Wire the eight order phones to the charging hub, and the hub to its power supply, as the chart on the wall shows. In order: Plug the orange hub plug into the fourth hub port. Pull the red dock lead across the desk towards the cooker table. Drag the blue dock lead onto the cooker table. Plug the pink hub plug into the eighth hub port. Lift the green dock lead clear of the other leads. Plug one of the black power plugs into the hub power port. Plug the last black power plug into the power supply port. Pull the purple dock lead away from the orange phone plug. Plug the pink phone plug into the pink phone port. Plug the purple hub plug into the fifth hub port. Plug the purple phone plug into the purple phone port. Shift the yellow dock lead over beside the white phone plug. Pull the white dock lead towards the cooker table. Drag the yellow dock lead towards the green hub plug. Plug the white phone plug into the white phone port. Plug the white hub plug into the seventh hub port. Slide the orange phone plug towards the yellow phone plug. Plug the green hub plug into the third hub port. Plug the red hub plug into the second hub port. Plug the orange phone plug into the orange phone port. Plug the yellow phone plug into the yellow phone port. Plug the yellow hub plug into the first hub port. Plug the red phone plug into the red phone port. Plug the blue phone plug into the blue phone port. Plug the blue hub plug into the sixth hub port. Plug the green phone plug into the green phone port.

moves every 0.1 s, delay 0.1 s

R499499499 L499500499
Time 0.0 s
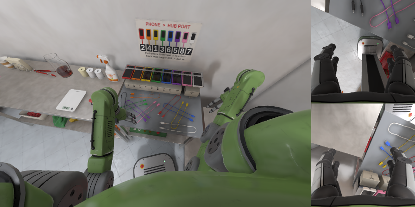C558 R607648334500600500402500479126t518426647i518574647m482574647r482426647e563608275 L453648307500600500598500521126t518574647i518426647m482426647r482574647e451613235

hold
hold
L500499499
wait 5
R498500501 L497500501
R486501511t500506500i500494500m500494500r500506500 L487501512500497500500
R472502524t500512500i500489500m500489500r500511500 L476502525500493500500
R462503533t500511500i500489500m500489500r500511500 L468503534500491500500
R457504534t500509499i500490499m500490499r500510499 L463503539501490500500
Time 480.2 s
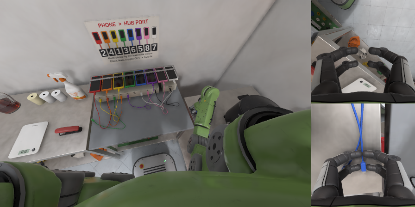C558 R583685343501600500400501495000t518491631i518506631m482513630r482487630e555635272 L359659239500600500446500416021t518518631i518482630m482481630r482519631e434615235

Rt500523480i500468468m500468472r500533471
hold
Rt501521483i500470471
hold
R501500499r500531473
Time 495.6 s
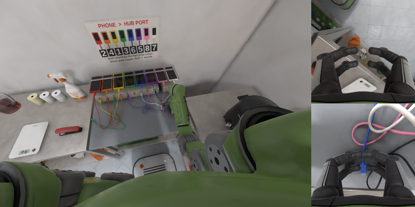C558 R535686348501600500471501596000t518495628i518503629m482514630r482487630e545641274 L359660239500600500446500416021t518518631i518482630m482481630r482519631e434615235

hold
R501500499
R500499499
R499490498
R498481497500498500500m500466471
R496478491500488500500
R491481485500475500500
R480484479500466500500
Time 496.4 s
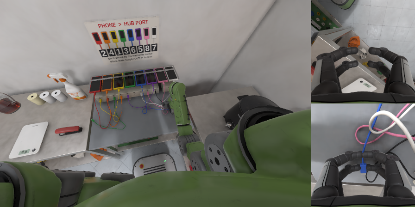C558 R533680346501600500464500593000t518495628i518503629m482514630r482487630e545640274 L359660239500600500446500416021t518518631i518482630m482481630r482519631e434615235

R470487476500461500500
R462488477499460500500
R457489479499462500500
R454489482499467501500
R453491486499472501500
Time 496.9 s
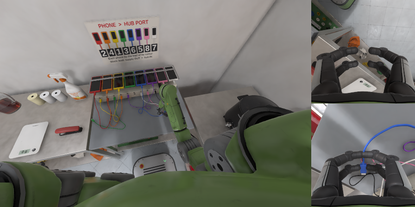C558 R517673335501600501413501549000t518495628i518503629m482514630r482487630e543636268 L359660239500600500446500416021t518518631i518482630m482481630r482519631e434616235

R452493490500476501500
R451494492500479501500
R450494494499481501500
R451494497500481501500
R453496506500483501500
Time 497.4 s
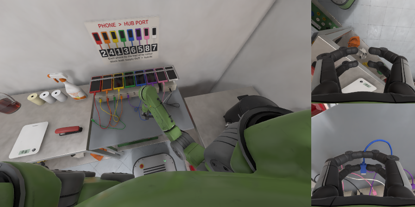C558 R490669330501600500400501507000t518495628i518503629m482514630r482487630e534632273 L359660239500600500446500416021t518518631i518482630m482481630r482519631e434616235

R456498517500485501500
R463500530500489501500
R470502538500493501500
R479505541501496502500
R486508540501498502500
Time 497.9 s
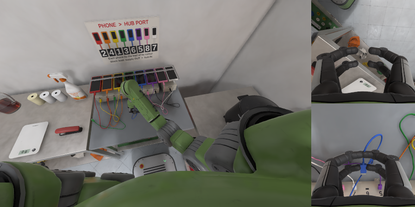C558 R468669341502600499402502482000t518495628i518503629m482514630r482487630e518627287 L359660239500600500446500416021t518518631i518482630m482481630r482519631e435616235

R492511538
R495512536
R498513533
R499512529
R501507518
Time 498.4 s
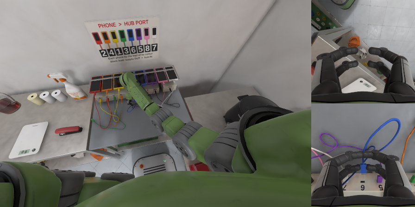C558 R462675360501600499402501479000t518495628i518503629m482514630r482487630e510619301 L360660238500600500446500416021t518518631i518482630m482481630r482519631e435615234

R502502507
hold
R502499500501500501500
R502499500
R502499501
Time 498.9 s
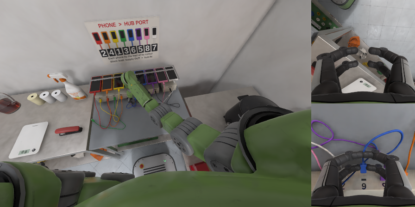C558 R462677364500600500402500479000t518495628i518503629m482514630r482487630e510617304 L360660238500600500446500416021t518518631i518482630m482481630r482519631e435615235

R500499507
R498499512
R498499512
R499499509
R500499506
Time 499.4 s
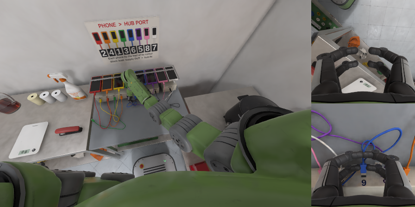C558 R461677368500600500402500479000t518495629i518503629m482514630r482487630e508613307 L360660238500600500446500416021t518518631i518482630m482481630r482519631e435615234

R500499505
hold
hold
hold
R500498505
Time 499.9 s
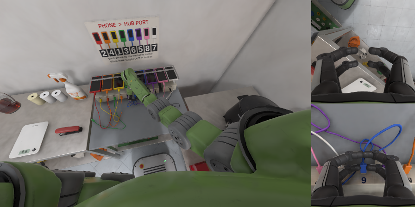C558 R461677371500600500402500479000t518495629i518503629m482514630r482487630e507611309 L359660239500600500446500416021t518518631i518482630m482481630r482519631e434616235

R499497508
R499496509
R499496511
Rr500534470
hold
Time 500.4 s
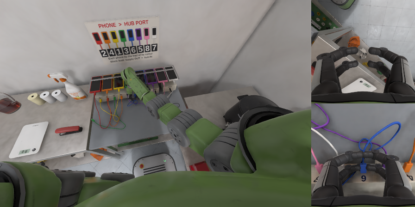C558 R460678373500600499402500480000t518495629i518503629m482513630r482486630e506607312 L359660239500600500446500416021t518518631i518482630m482481630r482519631e434616235

hold
hold
R500496507
R500495508
hold
hold
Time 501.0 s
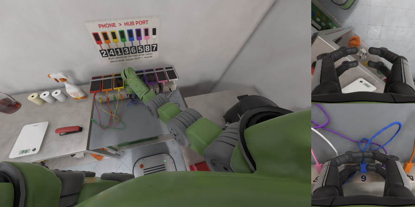C558 R460678373500600499402500480000t518495629i518503629m482513630r482486630e506607313 L359660239500600500446500416021t518518631i518482630m482481630r482519631e434616236

R501496504
R501496500r500534471
R501496498t500514489i500478481m500473480r500527480
Rt500499498i500498495m500490493r500510493
Rt500488502i500514501m500504500r500496500
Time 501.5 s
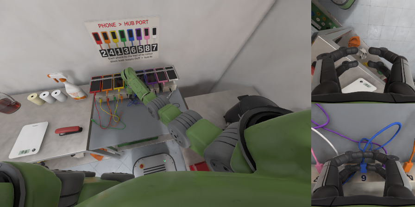C558 R461677372500600500402500480000t518494629i518503629m482514630r482487630e507609310 L360660239500600500446500416021t518518631i518482630m482481630r482519631e435615234

Rt500486502i500517502m500507500r500493500
Rt500486503i500518503m500507501r500493501
Rt500495501i500508502r500494501
Ri500502500m500501500
Rt500502500i500498500
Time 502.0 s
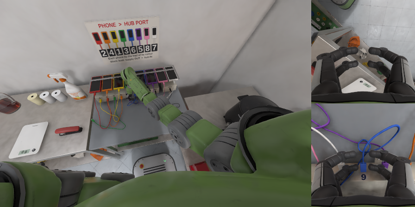C558 R460677372500600500402500479027t518479631i518521631m482520631r482480631e507609310 L360660238500600500446500416021t518518631i518482630m482481630r482519631e435615235

Rm500499500
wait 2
Rr500501500
R502499500
R502498499
R502490493r500501500
R503482486
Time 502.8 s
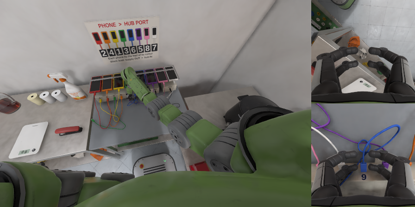C558 R461676372500600500402500479023t518480631i518519631m482520631r482479631e507609310 L360660238500600500446500416021t518518631i518482630m482481630r482519631e435615234

R505479481r500501500
R506480478
R506481477
R505484478
R503490486
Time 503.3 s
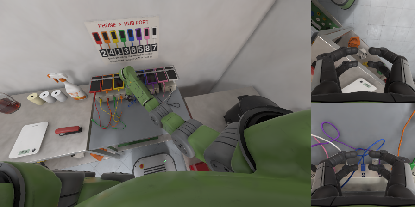C558 R462667363499600501402500479023t518481631i518519631m482520631r482481631e510616302 L360660238500600500446500416021t518518631i518482630m482481630r482519631e435615234

R502496495
hold
hold
hold
R503496485500497500500t500502500i500498500m500498500r500502500
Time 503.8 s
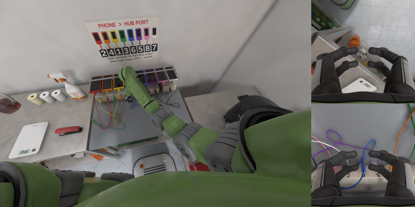C558 R463664359500600500402500479023t518481631i518519631m482520631r482481631e511617300 L360660238500600500446500416021t518518631i518482630m482481630r482519631e435615234

R505493470500494500500t500504498i500494497m500494497r500506497
R506491461500492500500t500502500i500498500m500498500r500502500
R506490459500491500500t500504498i500493497m500493497r500507497
R506492462500492499500t500499500i500502501m500502501r500498501
R505494467499493499500t500499501
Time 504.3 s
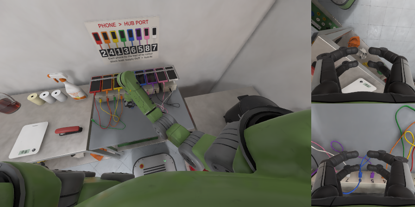C558 R465661345499600501405500469015t518484630i518515629m482515629r482485629e515622290 L360660238500600500446500416021t518518631i518482630m482481630r482519631e434615235

R503496480
hold
hold
hold
R501499499500499500500
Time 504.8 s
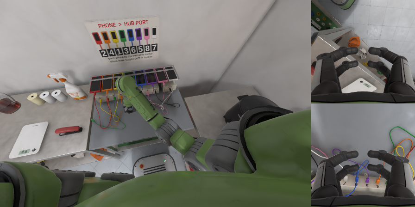C558 R466659336500600500407500463019t518483631i518517630m482518630r482483630e517623285 L359660239500600500446500416021t518518631i518482630m482481630r482519631e434615235

B500506500
B499518500
B498531500
B498541500
B498547500
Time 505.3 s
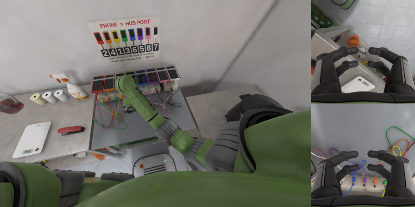C558 R464659336499600500407499462019t518483631i518517630m482518630r482483630e514622284 L358658238499600500446499416021t518518631i518482630m482481630r482519631e431615234

B498550500
B498550500
B498545500
B498537500
B498526500
